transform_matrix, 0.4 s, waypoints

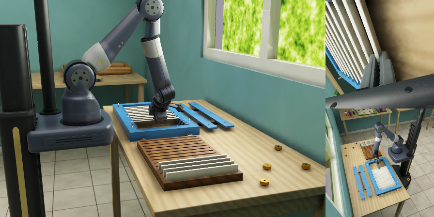R 396 166 9, 1 71 -70, -1 -70 -71, 5. Base. Camera 5 -1312 448, 27 93 -24, 96 -28 0
matrix: 1.000 -0.009 0.012 0.396 -0.015 -0.703 0.711 0.166 0.002 -0.711 -0.704 0.009; gripper: 0.005
base: 0.000 0.000 0.000

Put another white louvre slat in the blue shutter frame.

matrix: 1.000 -0.011 0.012 0.396 -0.016 -0.702 0.712 0.166 0.000 -0.712 -0.702 0.008; gripper: 0.020
